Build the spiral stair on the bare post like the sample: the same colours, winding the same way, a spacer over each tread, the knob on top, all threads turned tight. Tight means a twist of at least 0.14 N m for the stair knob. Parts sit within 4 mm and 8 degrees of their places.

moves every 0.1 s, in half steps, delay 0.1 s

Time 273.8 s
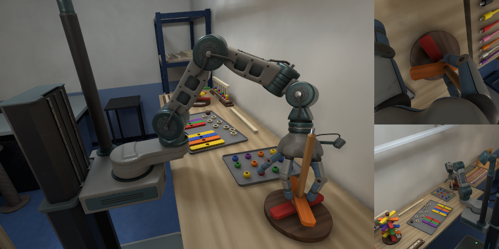C525 R567603363492594466417476450145t500374636i537500663m500538662r375500636e513511409

Ri504500499m500504499
Ri504500499m500504499
Ri504500499m500504499
Ri504500499m500503499
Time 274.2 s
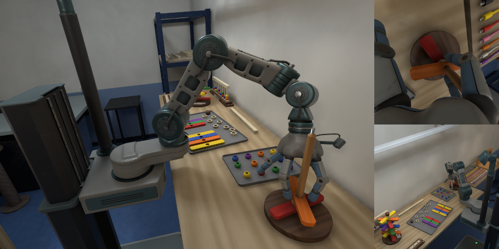C525 R567603363492594466417476450150t500374636i541500662m500542661r375500636e513511409

Ri504500499m500501499
Ri502500498m500500498
R501496507503500499500i498500498m500497498
R503490517510500498500i496500498m500497498
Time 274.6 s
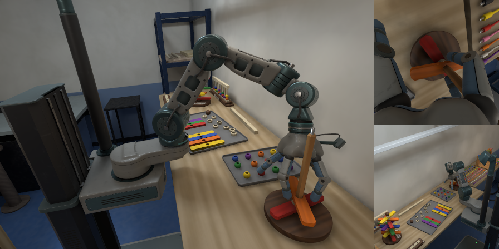C525 R567603364492594467417476450152t500374636i545500660m500544659r375500636e513511409

R507480537518500495500i496500498
R513468557528500493500
R514460578534498494500i499500499
R509460588537496493500
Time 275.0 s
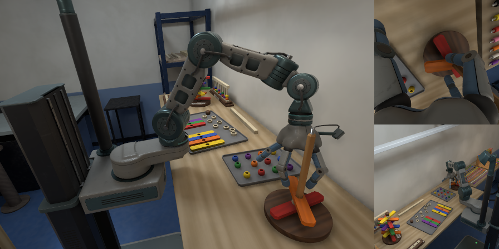C525 R569598373496598481416486447149t500374636i541500658m500541658r375500636e510509409

R498470598531490495500
R481482606521484497500
R470494610512480499500
R463502611504476500500
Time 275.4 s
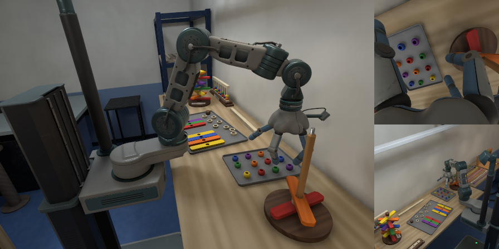C525 R567593394500600498421499439149t500374636i541500658m500541658r375500636e502506412

R459506609502476501500
R458506608502474501500
R458506608502474501500
R458506606502474501500
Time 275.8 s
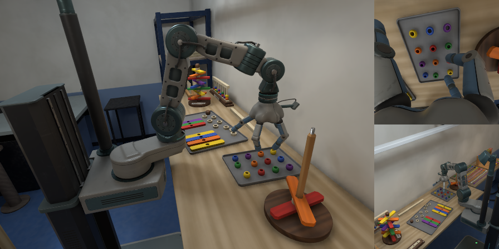C525 R559594417500600499433500426149t500374636i541500658m500541658r375500636e493503423

R458506606500474500500
R459506605500474500500
R458504606500476500500
R459506605502476501500
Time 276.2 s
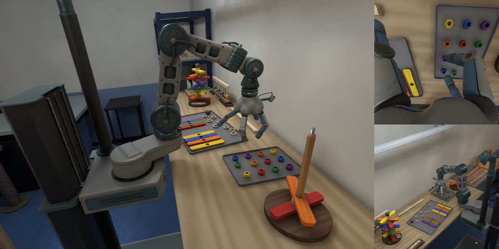C525 R550595439500600499448499415149t500374636i541500658m500541658r375500636e485502431

R458506606502474501500
R459506605502474501500
R459506605500474500500
R459506605500474500500
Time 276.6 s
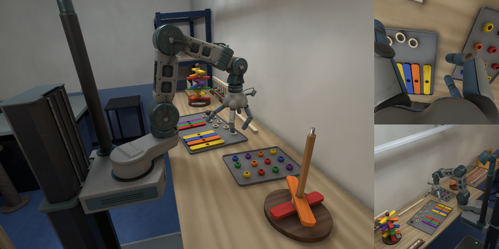C525 R542596461500600500464500407149t500374636i541500658m500541658r375500636e480502439

R459506605500474500500
R459506605502476501500
R460506603502476501500
R460506603502474501500
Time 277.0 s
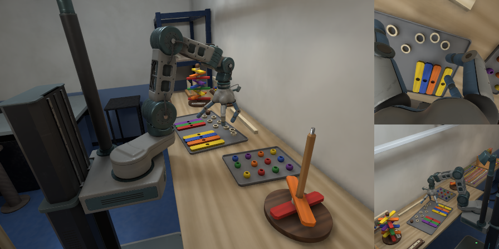C525 R533598483500600499482499402149t500374636i541500658m500541658r375500636e478502447

R461506601500474500500
R461508597500476500500
R469518580503480499500
R478536556503486499500
